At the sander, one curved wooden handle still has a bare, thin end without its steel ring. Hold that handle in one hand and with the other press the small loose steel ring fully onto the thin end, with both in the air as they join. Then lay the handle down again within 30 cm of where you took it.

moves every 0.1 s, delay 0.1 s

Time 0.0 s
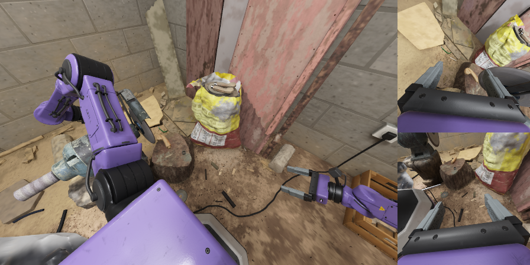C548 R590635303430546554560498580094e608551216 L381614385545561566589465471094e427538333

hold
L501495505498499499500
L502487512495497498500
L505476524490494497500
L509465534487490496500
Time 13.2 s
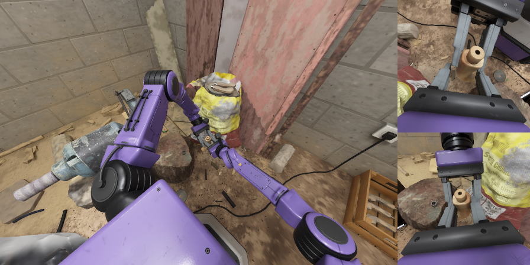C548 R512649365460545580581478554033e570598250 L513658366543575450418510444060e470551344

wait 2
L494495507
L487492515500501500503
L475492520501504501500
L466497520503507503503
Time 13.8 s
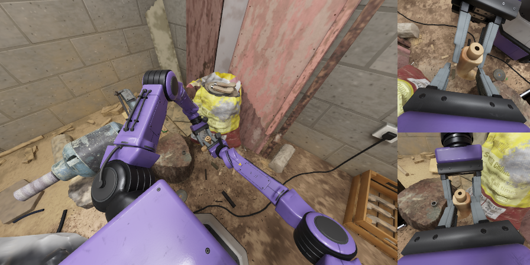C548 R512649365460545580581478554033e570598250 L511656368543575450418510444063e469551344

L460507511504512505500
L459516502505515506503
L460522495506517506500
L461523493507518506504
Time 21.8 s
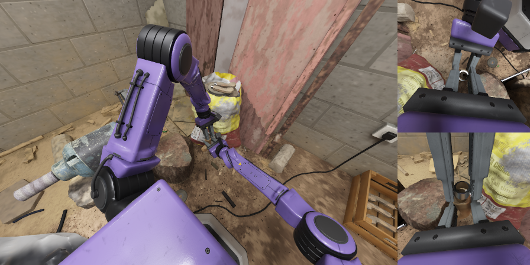C548 R512649366460545580582478554033e570597251 L514636360523594473417504444024e482522322

L498502497
L498502496
L498503496
L497502497500500500500
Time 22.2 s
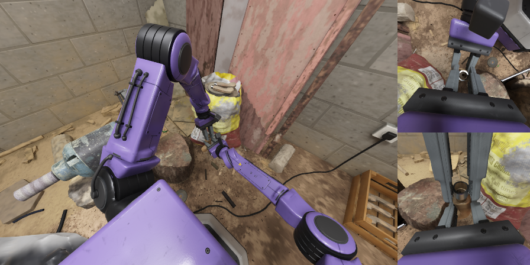C548 R512650365460545580581478554033e570597251 L514637359523594474417505444024e482522322

L496502499500500499500
L496502501501501498500
L496502502501501498500
L497502501502501497500
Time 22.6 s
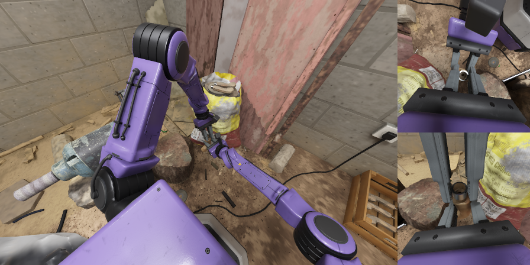C548 R512649365460545580581478554033e570597251 L513637360525593475417507445024e480521323

L499503500504500496500
L500504499505500495500
L501505499505501494500
L501506500504501495500
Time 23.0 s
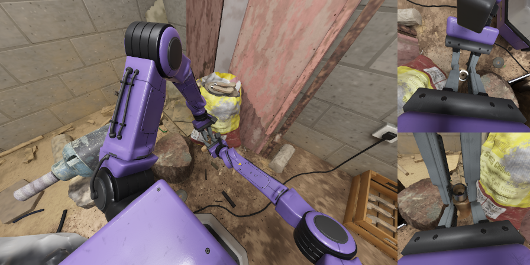C548 R512649365460545580581478554033e570597251 L513638360531593479418515446024e477520323

L501506501503501496500
L501505501
L500502500501500498500
L500501500
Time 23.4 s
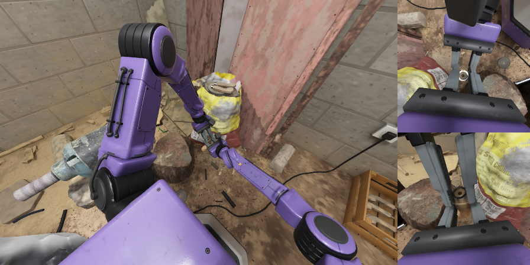C548 R513649365460545580581478554033e570597251 L513640360535592482418521447024e473521325

hold
hold
L500504501
L501507501
L501509502
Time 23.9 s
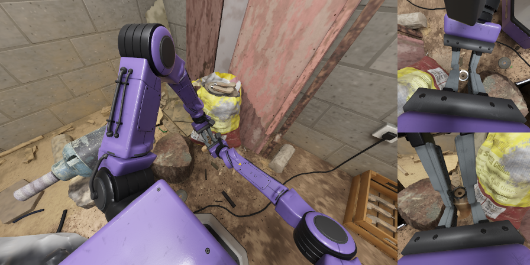C548 R513650366460545580582478553033e570597251 L513640360536592482418522447024e473521326

L501510502
L500511502
L500511503
L500511503
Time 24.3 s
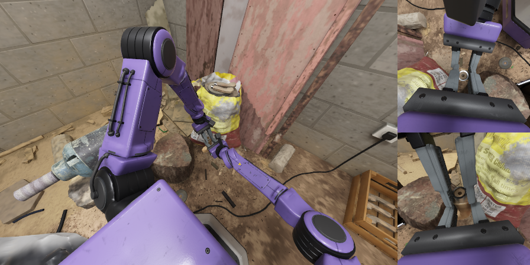C548 R513651366461547579582478553033e569597251 L514642361536591482418522448024e473523327

L500510502
hold
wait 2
L500504501
L499501500
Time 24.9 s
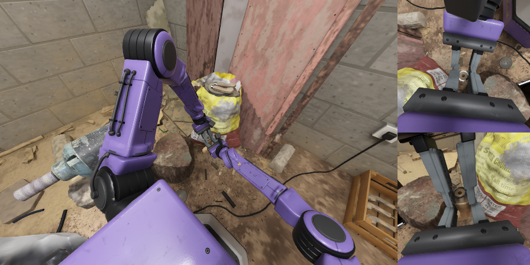C548 R513652366461547579582478553033e569597251 L514643361536591482418522448024e473524328

L499498499
L499497498
L499497498
L500498498
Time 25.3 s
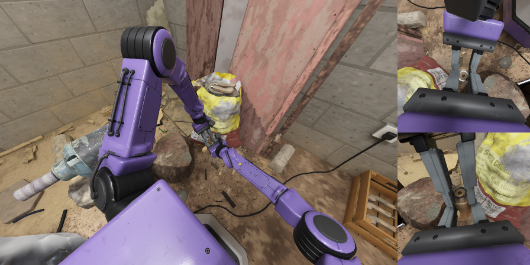C548 R513650366460546579581478554033e570597251 L513641361536592483418522447024e473522327

R500499500
L501500499
hold
hold
L500498499
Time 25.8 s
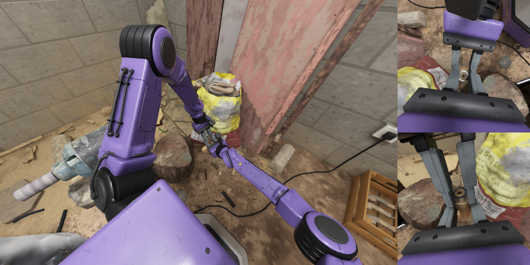C548 R512649365460545580581478554033e570597251 L513641361535592483418522447024e473522326

L500497498
hold
hold
L500498499
hold
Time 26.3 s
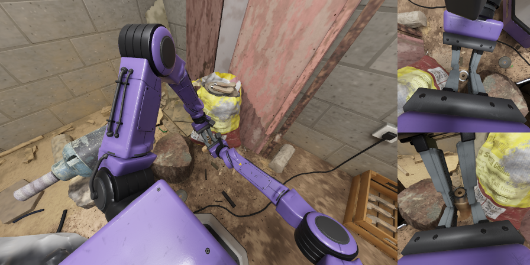C548 R512649365459545580581478554033e571597250 L513640360535592483418522447024e473521326

hold
L500500500500500500500
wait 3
L500500500
hold
hold
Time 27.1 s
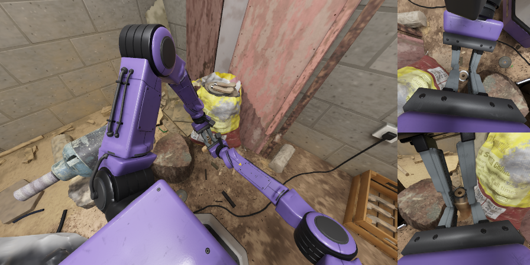C548 R512649365459545580581478554033e570598250 L513641361535592483418522447024e473522326

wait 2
L500499500500500500540
L500499500500500500540
L500499500500500500540
L500499500500500500527
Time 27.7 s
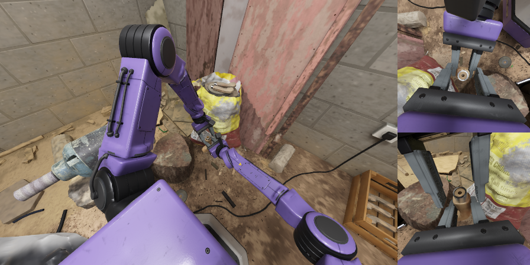C548 R513649365460545580582478554033e570598251 L513640361535592483418522447064e473522326

hold
hold
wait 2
L499505503496500499500
L497512507491501497500
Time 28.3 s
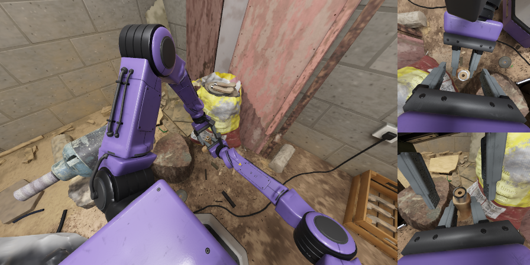C548 R512649365460545580582478554033e570598251 L513640361535592483418522447081e473522326

L496522511485501496500
L496529514482501495500
L498533512481501494500
L501533508481501494500
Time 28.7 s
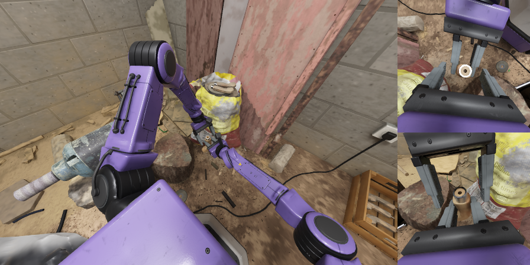C548 R512649365460545580582478554033e570598251 L512647364539586468418516445081e471533335

L502526503485501496500
L502517501491500497500
hold
L501502500499500499500
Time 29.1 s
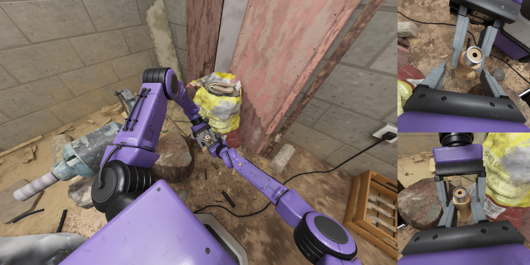C548 R512650365460545580582478554033e570598250 L513657366542576451418509444081e470550343

hold
hold
hold
L500500500500500500460
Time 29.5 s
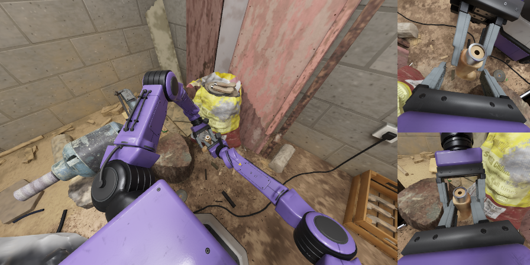C548 R512649365460545580582478554033e570598251 L513658366543575450418510444081e470552344

L500500500500500500460
L500500500500500500460
L500500500500500500460
L500500499500500500464
